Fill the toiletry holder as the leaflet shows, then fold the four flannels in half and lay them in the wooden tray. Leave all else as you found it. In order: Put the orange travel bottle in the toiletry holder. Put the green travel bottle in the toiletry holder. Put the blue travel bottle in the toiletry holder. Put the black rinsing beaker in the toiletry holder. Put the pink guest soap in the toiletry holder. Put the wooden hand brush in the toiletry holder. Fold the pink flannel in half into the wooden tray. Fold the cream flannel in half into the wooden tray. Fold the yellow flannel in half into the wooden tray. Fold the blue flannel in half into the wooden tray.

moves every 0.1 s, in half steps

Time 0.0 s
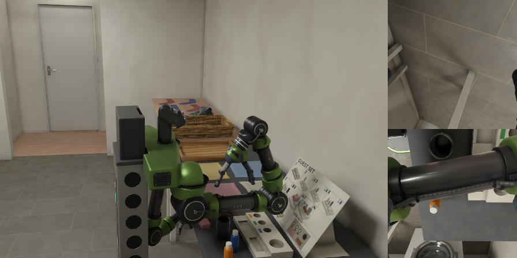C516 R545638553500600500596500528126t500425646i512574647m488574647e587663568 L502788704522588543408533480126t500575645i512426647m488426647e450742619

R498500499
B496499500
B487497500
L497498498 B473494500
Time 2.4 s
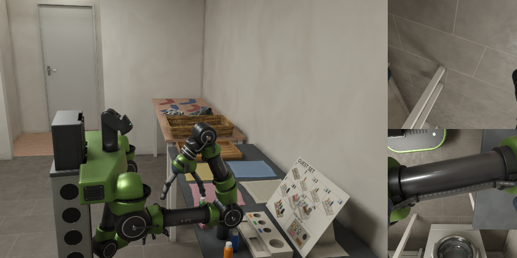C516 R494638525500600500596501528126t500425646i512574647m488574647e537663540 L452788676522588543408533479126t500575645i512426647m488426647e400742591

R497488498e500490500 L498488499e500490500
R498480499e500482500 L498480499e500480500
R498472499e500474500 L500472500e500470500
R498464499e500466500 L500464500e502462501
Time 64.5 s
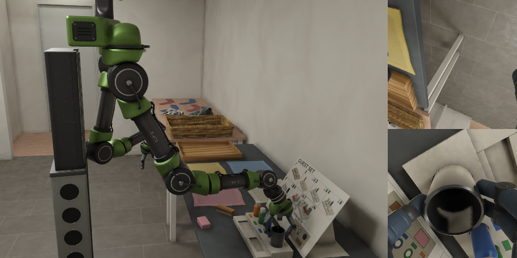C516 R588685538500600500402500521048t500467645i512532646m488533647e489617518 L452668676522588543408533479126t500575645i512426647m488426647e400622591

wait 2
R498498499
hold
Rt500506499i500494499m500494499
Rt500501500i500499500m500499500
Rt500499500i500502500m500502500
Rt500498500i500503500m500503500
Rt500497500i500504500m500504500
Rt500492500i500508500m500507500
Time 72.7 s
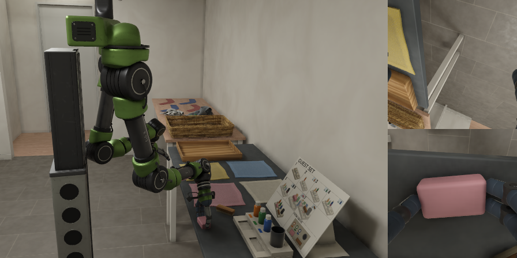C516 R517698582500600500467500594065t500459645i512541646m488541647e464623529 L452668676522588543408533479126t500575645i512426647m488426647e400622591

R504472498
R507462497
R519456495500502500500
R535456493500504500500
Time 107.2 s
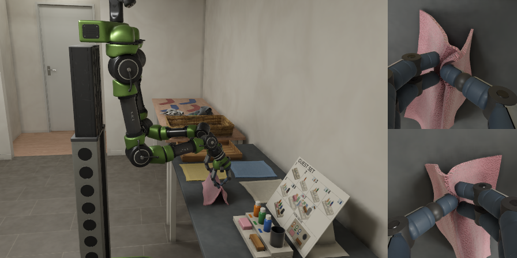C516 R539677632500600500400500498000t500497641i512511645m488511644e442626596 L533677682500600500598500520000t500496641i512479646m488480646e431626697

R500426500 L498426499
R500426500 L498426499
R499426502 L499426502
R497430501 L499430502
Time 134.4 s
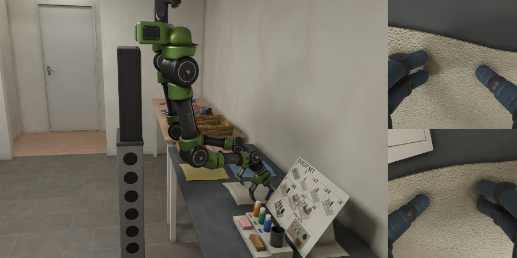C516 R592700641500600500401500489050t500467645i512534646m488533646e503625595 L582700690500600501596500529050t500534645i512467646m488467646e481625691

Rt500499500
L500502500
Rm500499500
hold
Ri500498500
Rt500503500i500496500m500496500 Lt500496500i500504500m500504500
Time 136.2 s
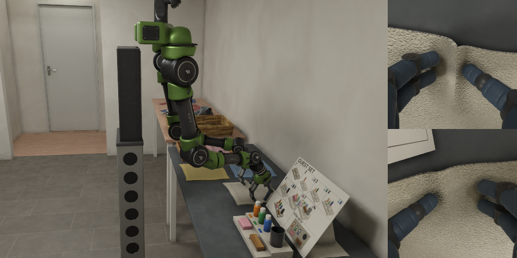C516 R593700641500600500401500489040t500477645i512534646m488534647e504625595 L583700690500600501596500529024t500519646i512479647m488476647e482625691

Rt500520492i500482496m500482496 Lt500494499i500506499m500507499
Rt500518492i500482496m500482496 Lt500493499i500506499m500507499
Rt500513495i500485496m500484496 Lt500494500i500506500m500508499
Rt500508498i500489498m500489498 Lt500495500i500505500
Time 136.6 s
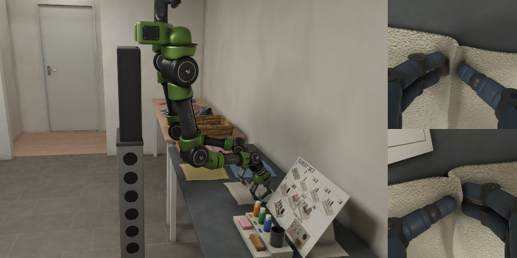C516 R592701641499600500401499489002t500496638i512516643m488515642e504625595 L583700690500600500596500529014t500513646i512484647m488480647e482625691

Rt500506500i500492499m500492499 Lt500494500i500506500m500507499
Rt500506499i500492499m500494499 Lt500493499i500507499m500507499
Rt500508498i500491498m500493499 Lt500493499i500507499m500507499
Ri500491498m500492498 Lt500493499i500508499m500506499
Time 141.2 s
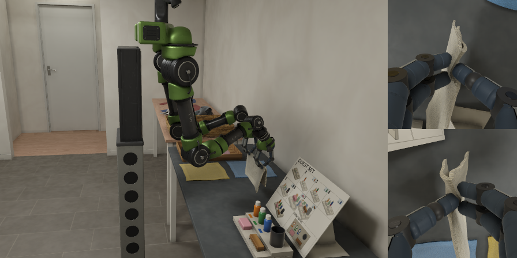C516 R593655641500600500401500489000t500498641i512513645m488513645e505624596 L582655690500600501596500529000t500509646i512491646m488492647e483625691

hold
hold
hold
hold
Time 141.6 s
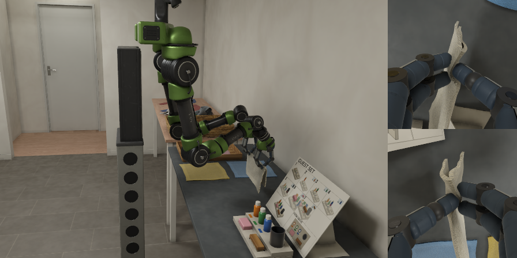C516 R593655641500600500401500489000t500498641i512513645m488513645e505624596 L583655690500600501596500529000t500509646i512491646m488492647e483625691

hold
hold
L498498499
hold
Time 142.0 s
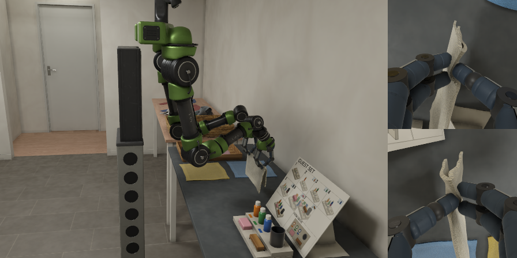C516 R593655641500600500401500489000t500498641i512513645m488513645e505624596 L583655690500600501596500529000t500509646i512491646m488492647e483625691

hold
hold
hold
hold
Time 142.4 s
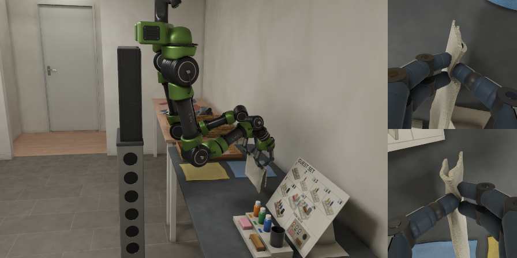C516 R593655641500600500401500489000t500498641i512513645m488513645e505624596 L583654690500600501596500529000t500509646i512491646m488492647e484625691

hold
hold
hold
hold
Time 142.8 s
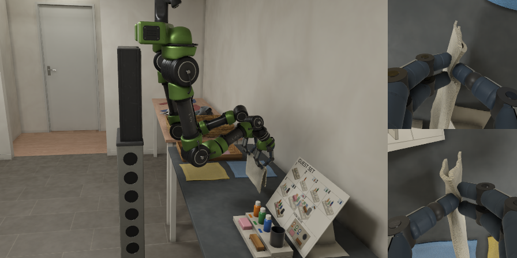C516 R593655641500600500401500489000t500498641i512513645m488513645e505624596 L583654690500600501596500529000t500509646i512491646m488492647e484625691

hold
hold
hold
hold
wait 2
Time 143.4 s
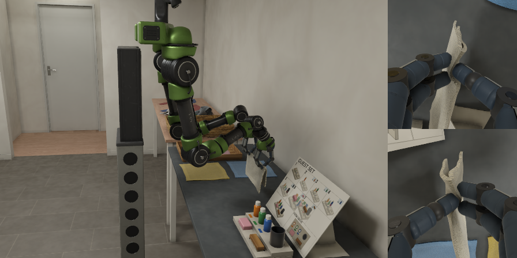C516 R593655641500600500401500489000t500498641i512513645m488513645e505624596 L583654690500600501596500529000t500509646i512491646m488492647e484625691

B500502500
B498507500
B497514500
B495521499
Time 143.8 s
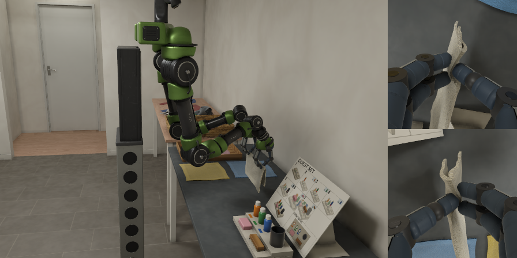C516 R591655644499600501401499489000t500498641i512513645m488513645e504624598 L581654692500600501596500529000t500509646i512491646m488492647e482625693

B493527499
B491534499
B490540500
B489545499
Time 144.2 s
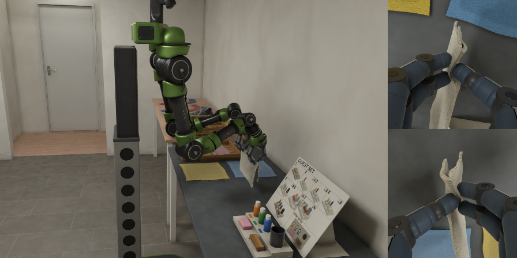C516 R585655657500600500401500489000t500498641i512513645m488513645e498624610 L575654706500600501596500529000t500509646i512491646m488492647e477625706

B488550499
B487555499
B486559499
B485563498
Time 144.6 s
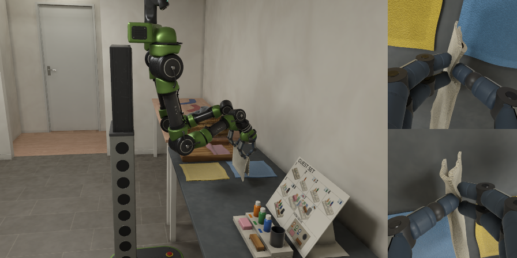C516 R575655678499600500401499490000t500498641i512513645m488513645e488624630 L565655727500600501596500528000t500509646i512491646m488492647e467625726

B484567498
B483570499
B482571499
B482573498
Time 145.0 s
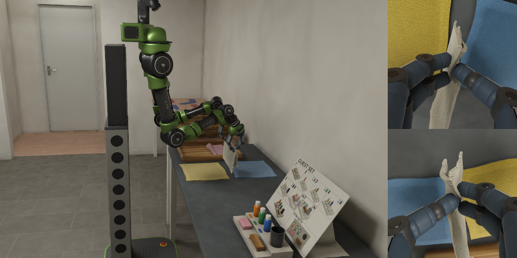C516 R562655705500600500401500490000t500498641i512513645m488513645e476624657 L553654754500600501596500528000t500509646i512491646m488492647e455625752

B482574498
B482574499
B482573499
B483573498
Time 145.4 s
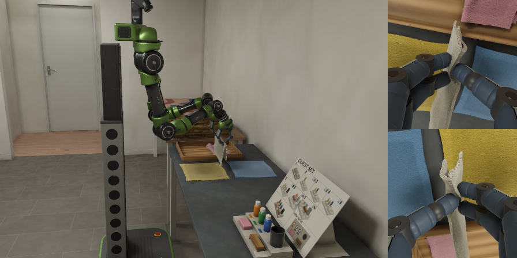C516 R549655733500600500400500490000t500498641i512513645m488513645e463624685 L540655782500600501596500528000t500509646i512491646m488492647e443625781

B483572498
B483569498
B484566499
B485563499
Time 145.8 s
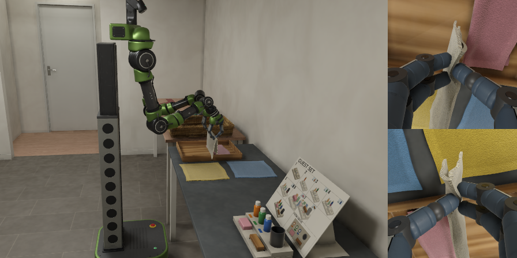C516 R538655759500600500400500491000t500498641i512513645m488513645e450624712 L528654808500600500596500527000t500509646i512491646m488492647e431625807

B486559499
B486555499
B488550499
B489545499
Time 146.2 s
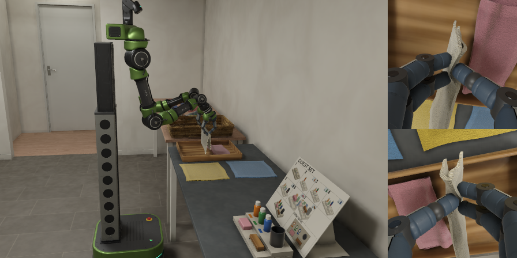C516 R528655779500600500400500491000t500498641i512513645m488513645e441624733 L519654828500600500596500527000t500509646i512491646m488492647e421625829

B491538499
B492533499
B494526499
B495520499
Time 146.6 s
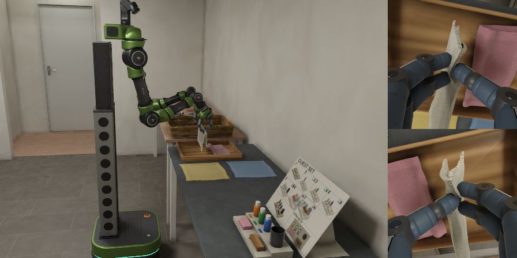C516 R523655791500600500400500491000t500498641i512513645m488513645e435624746 L514655840500600500596500527000t500509646i512491646m488492647e416625842

B497513500
B498507500
hold
hold
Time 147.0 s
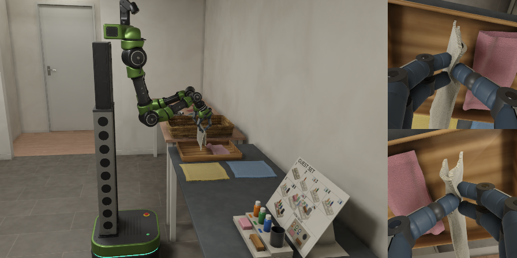C516 R522655793500600500400500491000t500498641i512513645m488513645e433624750 L513655842500600500596500527000t500509646i512491646m488492647e414625845

hold
hold
hold
R503498502 L503498502
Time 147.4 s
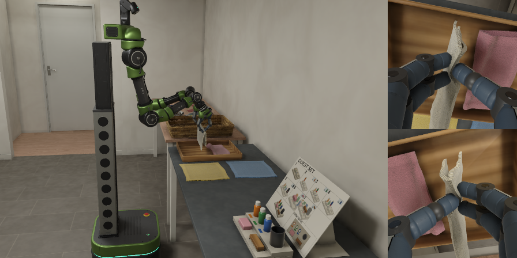C516 R522655793500600500400500491000t500498641i512513645m488513645e433624750 L513654842500600501596500527000t500509646i512491646m488492647e414625845

R512498503 L512498503
R528500503501500498500 L528498503501500498500
R542500505 L542500505
R555500506500500496500 L557500507500500496500
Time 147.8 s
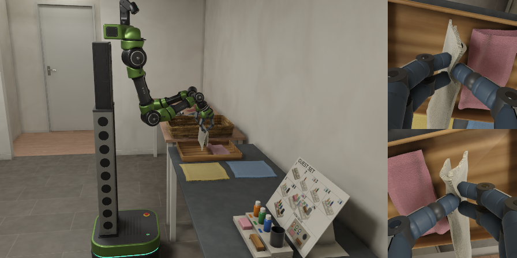C516 R527655794500600501400500491000t500498641i512513645m488513645e436623751 L518655843500600501596499527000t500509646i512491646m488492647e418624845

R563500508 L565500509
R567500509500500496500 L568500511500500496500
R569500510500500496500 L568500511500500496500
R569500510500500496500 L568500511500500496500
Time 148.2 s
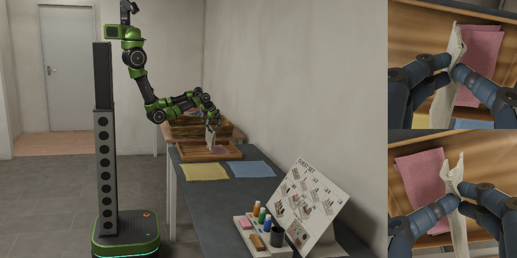C516 R539656795502600500400502491000t500498641i512513645m488513645e444621754 L530655844502600501596498526000t500509646i512491646m488492647e427621845

R569500510500500496500 L569498510500500496500
R570498508500500496500 L569498510500500496500
R570500508500500496500 L569500510501500494500
R570500508501500494500 L569500510
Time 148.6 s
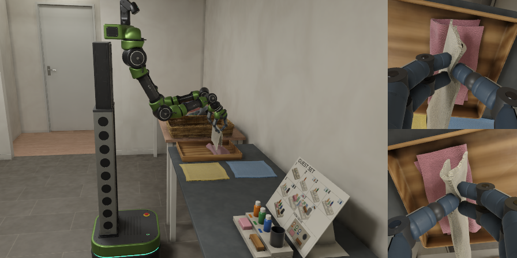C516 R550656796504600501400504491000t500498641i512513645m488513645e453616758 L541655846504600501596496526000t500509646i512491646m488492647e437617845

R569500510 L569500510
R567498509501500494500 L569498510500500496500
R567498509 L568500511501500494500
R566502507500500496500 L565502509
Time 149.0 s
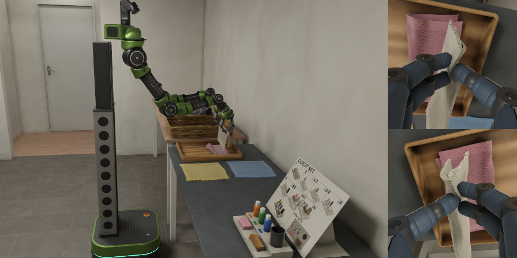C516 R563656798506600501401506491000t500498641i512513645m488513645e462611760 L555656848507600502596493526000t500509646i512491646m488492647e447612845

R561504507500500496500 L560504509
R548512506 L548510506500500496500
R533520504 L535520505
R518530502 L517528503
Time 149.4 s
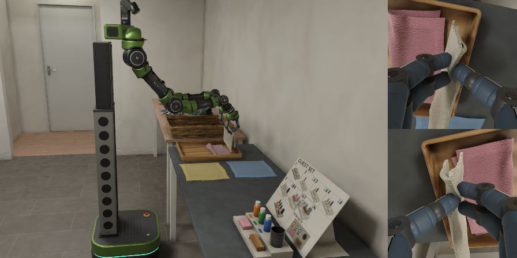C516 R572659799508600501401508491000t500498641i512513645m488513645e469605763 L563658849508600502596492526000t500509646i512491646m488492647e454606845

R507532500 L506534501
R498536499 L500534500
R494534499 L496534500
R489530498 L491530499
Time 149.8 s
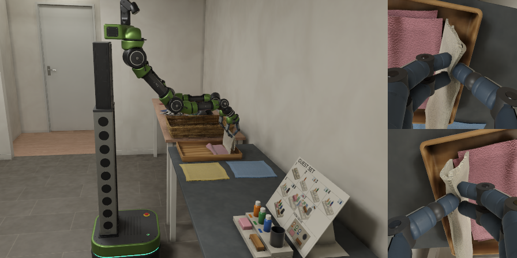C516 R572665799508600501401508491000t500498641i512513645m488513645e471604763 L564664849509600502596491526000t500509646i512491646m488492647e455605846

R485526498 L485526498
R480520497 L480520497
R477518495 L477516495
R475512494 L473514495
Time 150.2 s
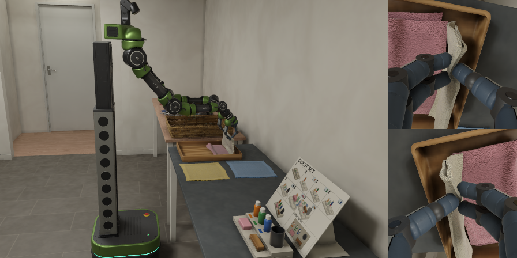C516 R569669799508600501401508492000t500498641i512513645m488513645e468606762 L561668848509600502596491526000t500509646i512491646m488492647e453607845

R474512493 L473512495
R473510495 L473510495
R473510495 L473510495
R474508496 L474508496
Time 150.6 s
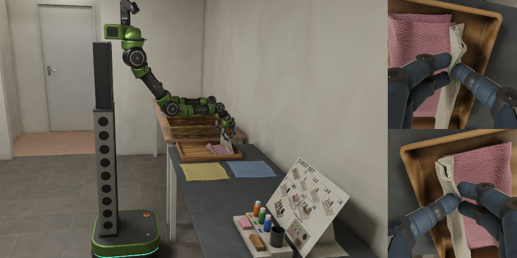C516 R565671798508600501401508491000t500498641i512513645m488513645e464609761 L557670848509600502596491526000t500509646i512491646m488492647e449610845

R477506495 L477508495
hold
L491502499
hold
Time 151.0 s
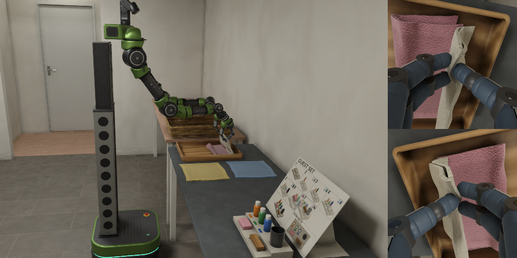C516 R563672798508600501401508491000t500498641i512513645m488513645e462611760 L554671847509600502596491526000t500509646i512491646m488492647e446612845

R498500499
hold
hold
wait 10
R500490500 L500490500
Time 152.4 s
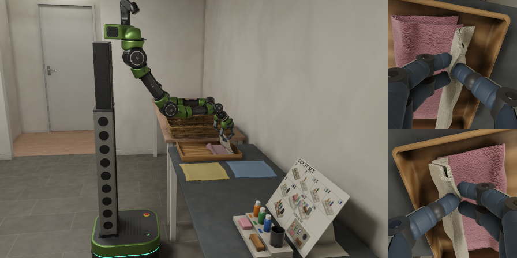C516 R563672798508600501401508491000t500498641i512513645m488513645e462611760 L554671847509600502596491526000t500509646i512491646m488492647e446612845

R500482500501500498500 L502482501
R504470500 L504468500501500498500
R506462501 L506462501
R513458501500500496500 L512458503500500496500
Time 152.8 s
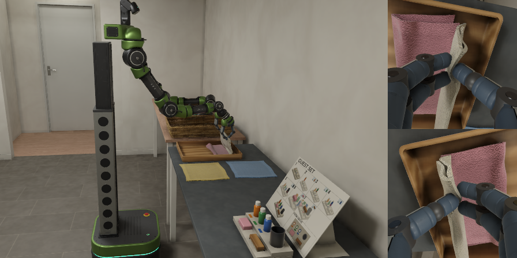C516 R564667798509600502401509491000t500498641i512513645m488513645e462611760 L556667847509600502596490526000t500509646i512491646m488492647e446612845

R521460504 L521462504500500496500
R532472505501500494500 L532472505501500494500
R541486506501500494500 L540484508501500494500
R547496508501500494500 L546494509501500494500m500517492
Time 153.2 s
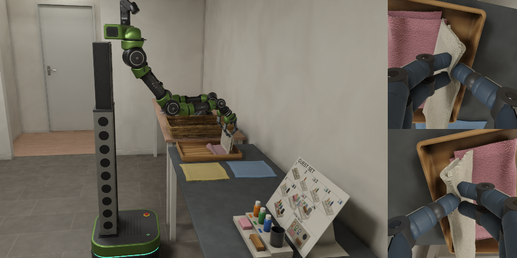C516 R570663799512599502401512492000t500498641i512513645m488513645e465609761 L561663848513599503596487526000t500509646i512491646m488492647e450609845

R547498508501500494500 L548498510501500494500
R547498508501500494500 L547498508501500494500
R542500507500500493500 L542500507501500494500
R530506504501500494500 L529506506501500494500
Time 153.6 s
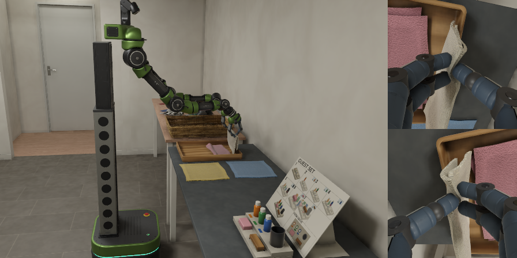C516 R578664800515599503402515492000t500498641i512513645m488513645e472603763 L570663850515599503595484526000t500509646i512492646m488492647e457604846

R513514501 L512514503
R494518499 L496518500
R482516496 L480518497
R473512495 L473512495
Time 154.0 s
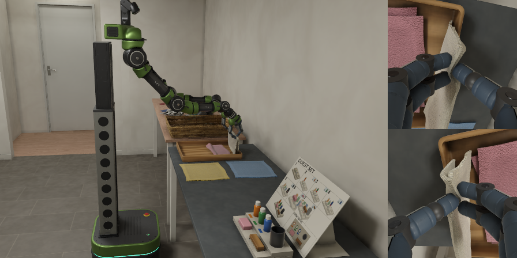C516 R578667800516599503402517492000t500498641i512513645m488513645e473602764 L569666850517599504595483526000t500509646i512492646m488492647e457604846

R466506494 L468506495
R464504494 L464502494
R462500493 L464502494
R463502491 L462502493
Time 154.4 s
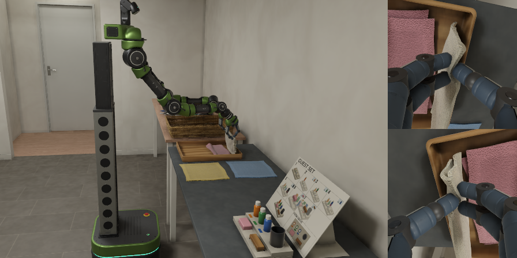C516 R573668800517599503402517492000t500498641i512513645m488513645e467607762 L564667849517598504595483526000t500509646i512492646m488492647e452608845

R463502491 L464502494
R466502494 L465502492
R468502495499500502500 L466502494499500502500
R468504495 L471502494
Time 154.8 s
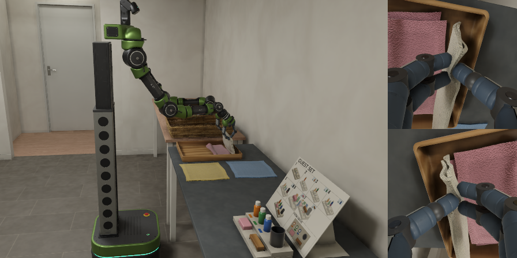C516 R567668798516599503402516492000t500498641i512513645m488513645e462611760 L558667848517599503595483526000t500509646i512492646m488492647e446612845

R470504496498500503500 L470504496500500504500
R471504494 L470504496
R471504494 L470504496500500504500
R474502493501500503500 L473504495
